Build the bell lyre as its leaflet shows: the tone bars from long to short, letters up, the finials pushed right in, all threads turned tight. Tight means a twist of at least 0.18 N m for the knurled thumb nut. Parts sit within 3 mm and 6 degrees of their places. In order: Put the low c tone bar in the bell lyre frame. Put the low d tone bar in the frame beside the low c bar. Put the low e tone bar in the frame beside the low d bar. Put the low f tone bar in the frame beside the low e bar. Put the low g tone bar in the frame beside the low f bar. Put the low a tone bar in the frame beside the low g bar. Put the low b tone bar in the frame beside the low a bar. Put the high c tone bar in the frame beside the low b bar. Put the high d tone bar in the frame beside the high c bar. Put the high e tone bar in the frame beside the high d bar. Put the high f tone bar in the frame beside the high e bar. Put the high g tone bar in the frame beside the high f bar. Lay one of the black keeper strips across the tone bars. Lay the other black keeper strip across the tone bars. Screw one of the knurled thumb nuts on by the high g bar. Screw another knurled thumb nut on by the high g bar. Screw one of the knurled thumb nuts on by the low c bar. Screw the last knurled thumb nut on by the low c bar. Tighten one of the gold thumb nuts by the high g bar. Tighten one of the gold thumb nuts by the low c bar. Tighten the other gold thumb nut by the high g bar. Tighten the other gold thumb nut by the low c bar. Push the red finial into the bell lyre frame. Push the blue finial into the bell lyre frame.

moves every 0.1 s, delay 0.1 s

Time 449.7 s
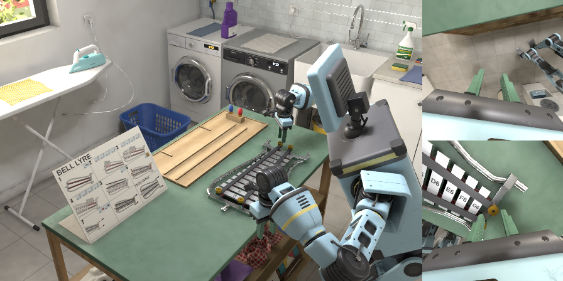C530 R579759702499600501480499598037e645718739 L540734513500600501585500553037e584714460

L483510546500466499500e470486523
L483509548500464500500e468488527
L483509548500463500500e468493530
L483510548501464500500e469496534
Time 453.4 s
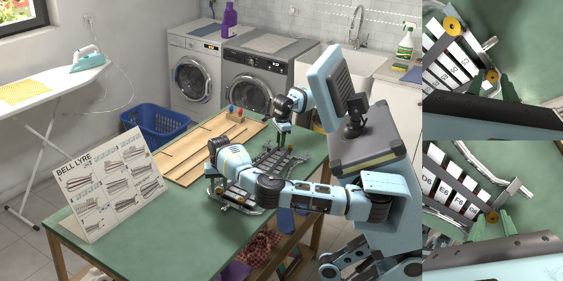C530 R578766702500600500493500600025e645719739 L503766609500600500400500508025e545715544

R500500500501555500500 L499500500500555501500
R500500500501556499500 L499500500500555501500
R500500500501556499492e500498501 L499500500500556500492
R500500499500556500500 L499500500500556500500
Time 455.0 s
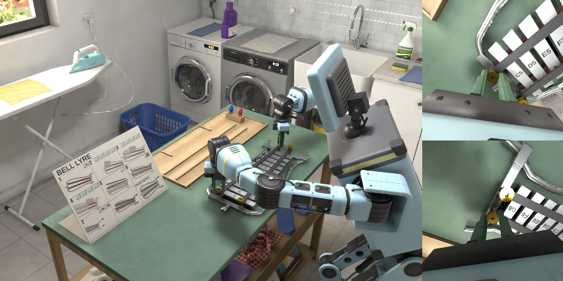C530 R578766702500600500487500401024e645719739 L503766608500600499596500473024e545715545

R499499500501556500500 L500499501501556501500
R499499500501556500500 L500499501500556500500
R499499500501555500500 L500499501500555500500
R499499500501555500500 L500499501501555500500
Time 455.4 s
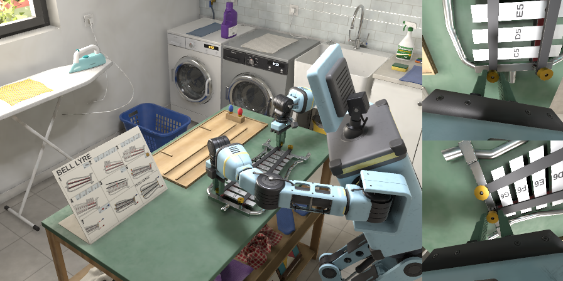C530 R578766702500600500418500443024e645719739 L503766608500600500545500410024e545716544

R499499500501556500500 L500499501500556500500
R499499500501556500500 L500499501500556500500
R499499500500555500500e499497501 L500499501501555500500
R499499500500556500500 L500499500501556500500
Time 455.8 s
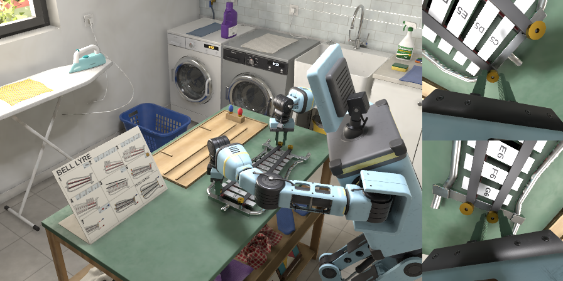C530 R578766702500600500401500512024e645719739 L503766609500600499474500403024e545716545

R499499500501553500500 L500499500500552500500
R499499500501532499500 L500499500500532500500
R500499500500511500500 L500499500500512500500
hold
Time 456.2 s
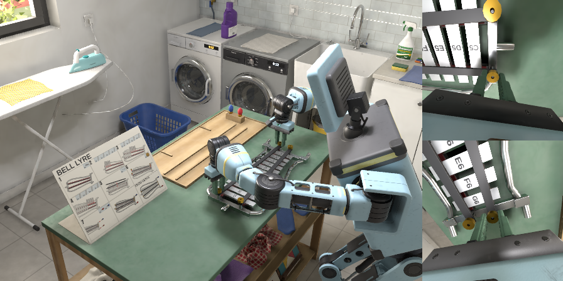C530 R578766702501600500425500566024e645719739 L503766609500600500424500435024e545716545

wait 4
R500498500 L500498500
hold
hold
R500498500500477500513 L500498500500477500512
R500498500499454500500 L500498500500453500500
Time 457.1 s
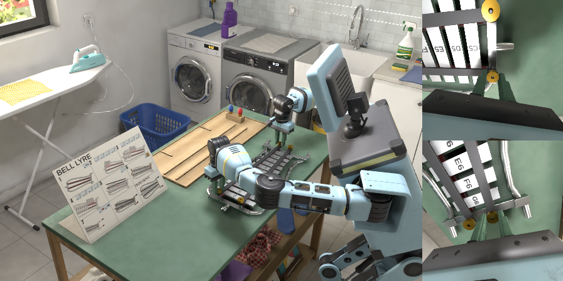C530 R578766702500600500425500566024e645719739 L503766609500600500423500436024e545716545

R500499500499446500500 L500499500500445500500
R500501500499445500500 L500501500500444500500
R500501500499444500500 L500501500500444500500
R500500500499445501500 L500501500500445500500
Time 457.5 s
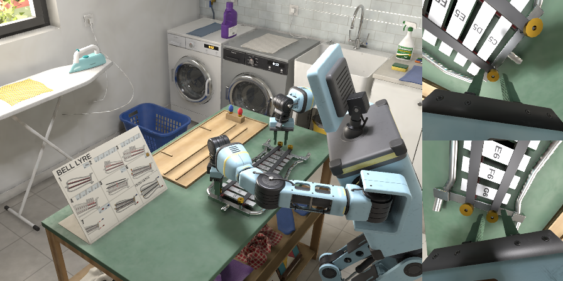C530 R578765702500600500400500498037e645719739 L503766609500600500489500401036e545715545

R500500500500445501500 L500500500500445500500
R500500500500445500500 L501500500500445500500
R500500500499444500500e500497500 L500500500500444500500e500497498
R500500500499445500500 L500500500500444500500
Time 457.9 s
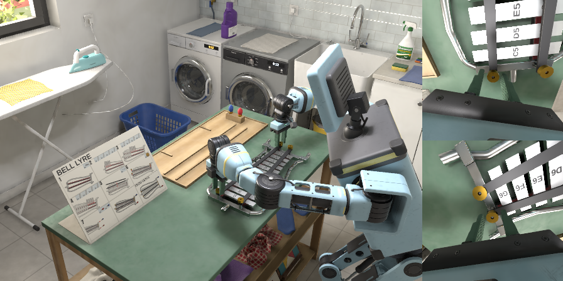C530 R578765702501600500443500418037e645719739 L503766609500600500573500432036e545715545

R500499500499445501500 L500499500501444500500
R501500500499445500500 L500500500501445500500
R500500500499445500500 L500501500500445499500
R500500500499444501500 L500501500500444499500
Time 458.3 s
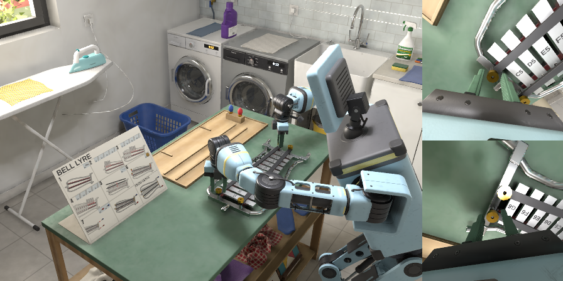C530 R578765702500600500512500401037e645719739 L503766609500600500600500498036e545715544

R500500500499444501500 L500500500500444500500
R500500500499445500500 L500500500500444500500
R500500500500445500500 L500500500500445500500
R500500500499444501500 L500500500500444500500
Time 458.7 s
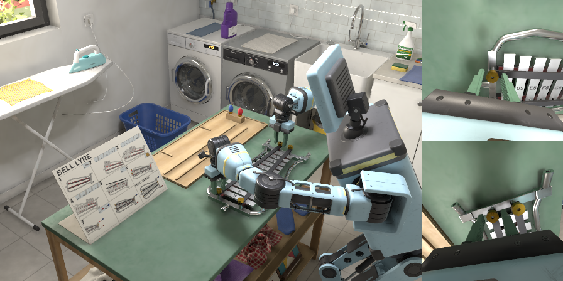C530 R578765702500600500581499441037e645719739 L503766609500600500568500573036e545715544

R500500500499445500500 L500500500500444500500
R500500500499445500500 L500499500500445500500
R500500500499445500500e500498501 L500500500500445499500
R500500500499444501500 L500500500500444499500
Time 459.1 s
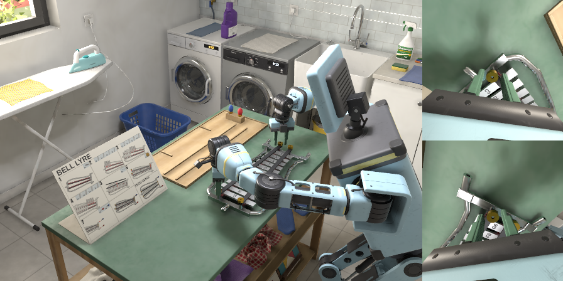C530 R578765702501600499595500531037e645719739 L503766609500600500481500598036e545715544

R500500500499445501500 L500500500500445500500
R500501500500445500500 L500500500500444500500
R500500500500445500500 L500500500500444500500
R500500500499444500500 L500500500500445500500e500496500
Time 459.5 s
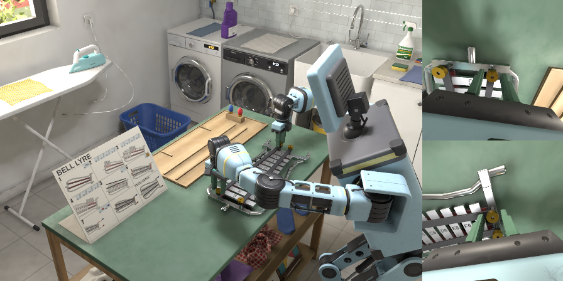C530 R578765702500600500541500591037e645719739 L503766609500600500414500552036e545715544

R500500500499445500500 L500500500500445499500
R500500500499449501500 L500500500500448499500
R500500500500468501500 L501500500500468500500
R500500500500488500500 L500500500500489500500
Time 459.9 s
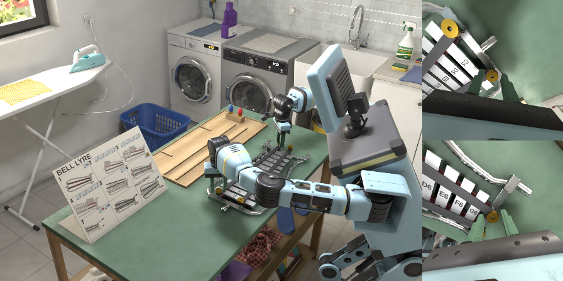C530 R578765702500600499466501594037e645719739 L503766609500600500403500478036e545714544

L500500500500498500500
hold
L500500500
hold
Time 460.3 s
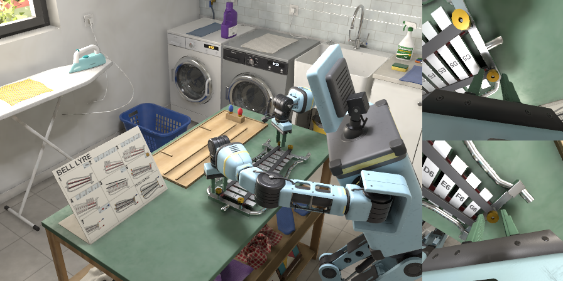C530 R578765702500600500462501593037e645719739 L503766609500600500404500474036e545714544

hold
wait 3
R500501500501523500482 L500501500500523500482
R500501500501546500500 L500501500500547500500
R500500500501555500500 L500500500500555500500
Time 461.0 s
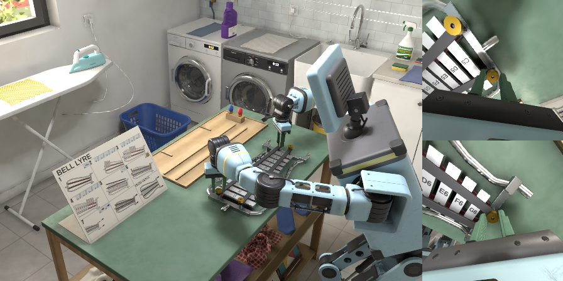C530 R578766702500600500495500600024e645720739 L503766609500600500400500507024e545714544

R500500500500556500500 L499500500500555500500
R500500499500556500500 L499500500500556501500
R500500499501556499494 L499500500500556501493
R500500499500555499500 L499500500500556501500
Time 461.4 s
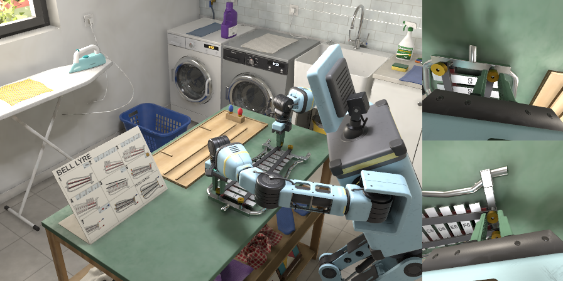C530 R578766702500600500571500570024e645720739 L504766609500600500438501579024e545715545

R500500499500555500500 L499500500501556500504
R500500499501556500500 L499500501501556500500
R500500499501555499500 L499500501500555501500
R499500499500555499500 L499500501501555501500
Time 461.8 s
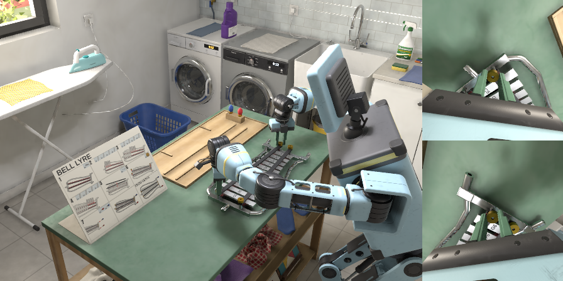C530 R578766702500600500600500495024e645720739 L504766609500600499517501599024e545715545

R499499499500556500500 L499499501501556501500
R499499499501556500500e499498501 L499499501500556500500
R499499499501556500500 L499499501500556500500
R499499499500555500500 L499499501501555500500
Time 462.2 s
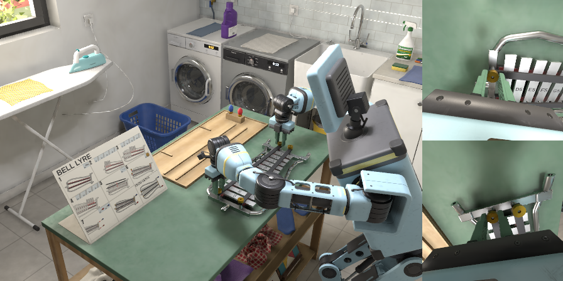C530 R578766702500600500563500423024e645720739 L503766609500600499584500553023e545715545

R499499499500556500500 L499499501501556500500
R499499499501556500500 L500499501501556500500
R499499499501556500500 L500499501501556500500
R499499500501555500500 L500499501501555500500
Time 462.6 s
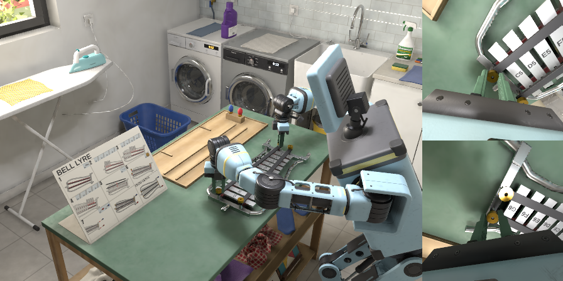C530 R578766702500600500485500401024e645720739 L503766609500600499596500473023e545715545

R499499500501555500500 L500499501501555500500
R499499500501555500500 L500499501501556501500
R499499500501556500500e499497501 L500499501501556501500
R499499500501556499500 L500499501500556500500
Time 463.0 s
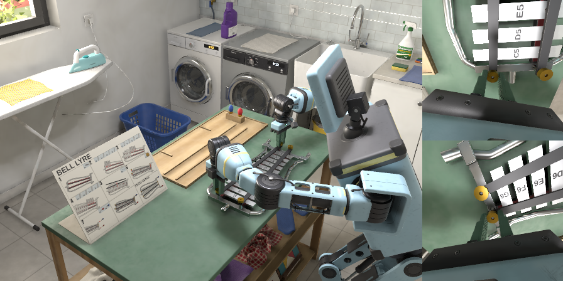C530 R578766702500600499417500445024e645720739 L503766609500600500545500411023e545715544

R499499500501556499500 L500499501500556500500
R499499500501555499500 L500499501500555500500
R499499500501556499500 L500499501500556500500
R499499500501556499500 L500499501500556500500
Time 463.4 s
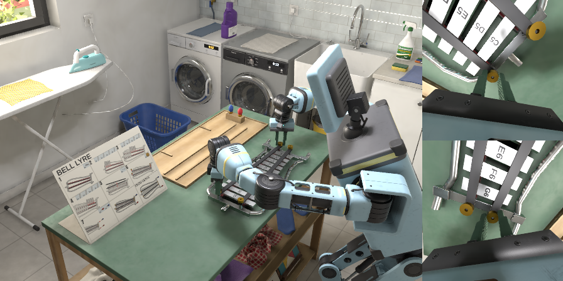C530 R578766702500600499403500525024e645720739 L503766609500600500463500407023e545716544

R499499500501552500500 L500499501500552500500
R500499500501532500500 L500499501500532500500
R500499500500511500500 L500499501500512500500
R500499500500502500500
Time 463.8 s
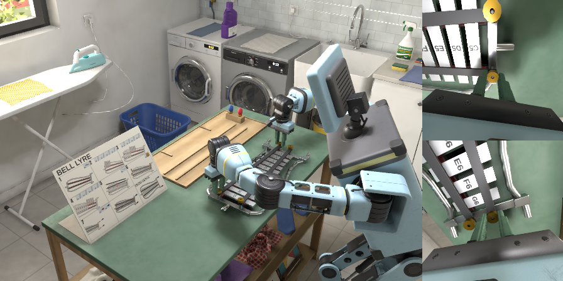C530 R578766702500600500427500568024e645720739 L503766609500600499423500436023e545716545

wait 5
R500498500
hold
hold
L500500500500500500500
hold
hold
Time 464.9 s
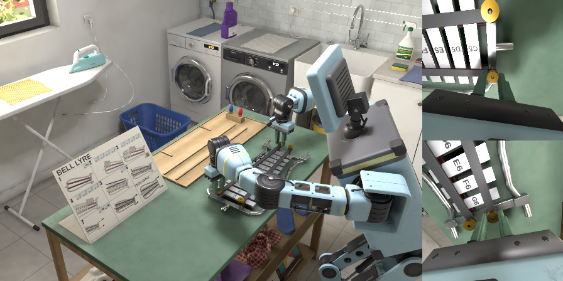C530 R578766702500600500427500568024e645720739 L503766609500600499423500437023e545716545

hold
L500500500500500500500
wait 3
R500498500500480500513 L500500500501479500513
R500498500499459500500 L500499501501458500500
R500498500499450500500 L500499501500449500500
R500500500499447500500 L500500501500447500500
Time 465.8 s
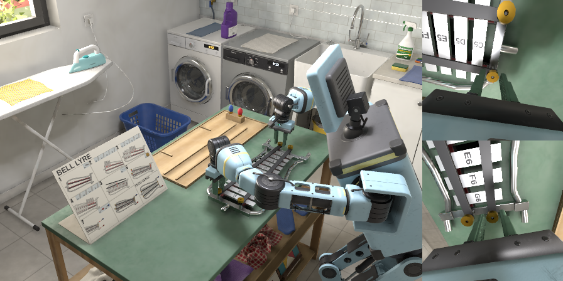C530 R578765702500600500410500544037e645720739 L503766609500600500445500416036e545716544

R500501500499445500500 L499500500500445500500
R500501500500444500500 L499500499500444500500
R500500500500444501500 L500500500500444500500
R500500500499444501500 L500500500500445500500
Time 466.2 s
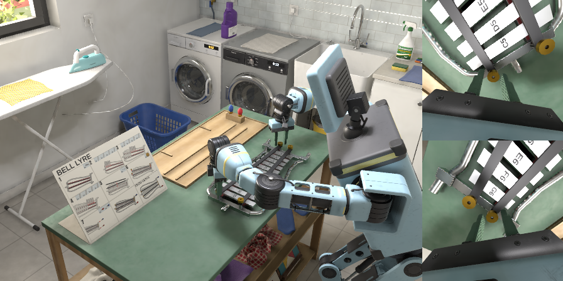C530 R578765702501600500406501465037e644720739 L503766609500600500524500403036e545716545

R501500500499444500500 L500500500500444500500
R500500500499445500500 L500500500500445500500
R500500500499445501500 L500500500501444500500
R500500500499445501500 L500500500501444500500
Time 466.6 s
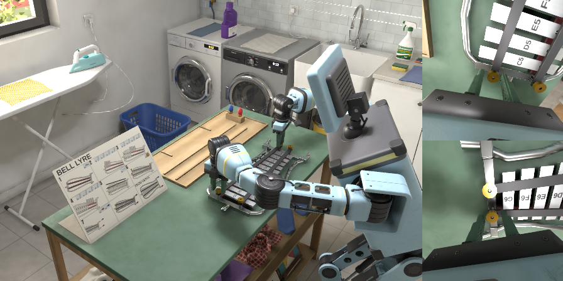C530 R578765702500600500473500404037e645721739 L503766609500600500592500461036e545716545

R500500500500444500500e499497501 L500500499500444499500
R500500500500444500500 L500500500500445499500
R500500501499444501500 L500500500500445500500
R500500500499445500500 L501500500500445500500
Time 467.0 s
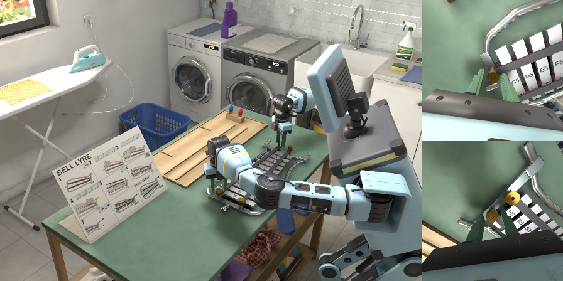C530 R578765702500600500554500416037e645720739 L503766609500600500590500543036e545716545

R500500500499445500500 L500500500500444500500
R500500500499445500500 L500500500500445500500
R500500500499444500500 L500500500500444500500
R500500500499444501500 L500500500500444499500
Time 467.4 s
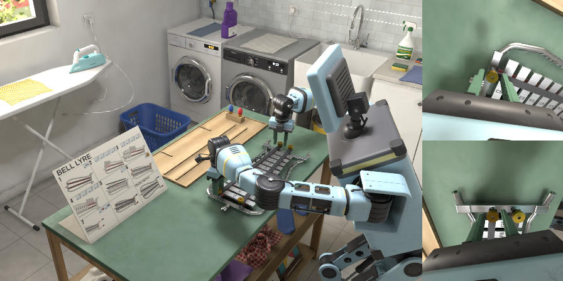C530 R578765702500600500596500472037e645720739 L503766609500600500539500592036e545716544

R500500500499444501500 L500500500500444499500
R500500500500444500500 L500500500500444500500
R500500500500445500500 L500500500500445500500
R500500500499445500500 L500500500500445500500e500497500
